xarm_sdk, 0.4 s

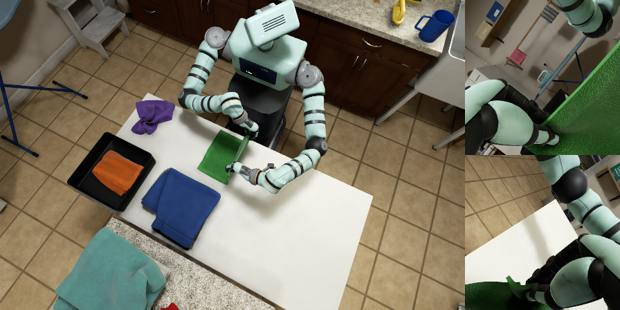R 434 103 983, 14 1 -99, -9 100 0, 0, tips 13 33 105, 18 42 105, 3 40 104. L 614 99 984, 9 -54 -84, 0 84 -54, 0, tips 13 -34 106, 18 -45 106, 4 -43 106. Base. Camera 926 254 2014, -34 -16 -93, -45 89 1
right.set_servo_cartesian([434.5, 103.3, 983.5, -179.8, 8.3, -175.0])
right.set_gripper_position(0)
right.move_thumb(12.5, 32.9, 105.1)
right.move_index(18.3, 41.7, 105.4)
right.move_middle(3.1, 39.7, 103.9)
left.set_servo_cartesian([614.1, 98.6, 983.6, -146.9, 4.0, -177.2])
left.set_gripper_position(0)
left.move_thumb(13.2, -33.8, 106.0)
left.move_index(18.5, -45.0, 106.3)
left.move_middle(3.9, -43.4, 105.8)
base.move(0.0, 0.0, 0.0)

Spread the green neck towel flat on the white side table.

right.set_servo_cartesian([435.2, 132.8, 954.1, -178.6, 7.8, -175.8])
right.move_thumb(18.9, 72.5, 79.6)
right.move_index(14.2, 15.6, 89.0)
right.move_middle(4.7, 29.2, 97.6)
left.set_servo_cartesian([614.0, 128.1, 953.8, -148.5, 4.3, -177.3])
left.set_gripper_position(3)
left.move_thumb(19.2, -78.7, 78.7)
left.move_index(13.9, -14.9, 89.0)
left.move_middle(4.3, -29.6, 97.3)
base.move(0.0, -0.2, 0.0)
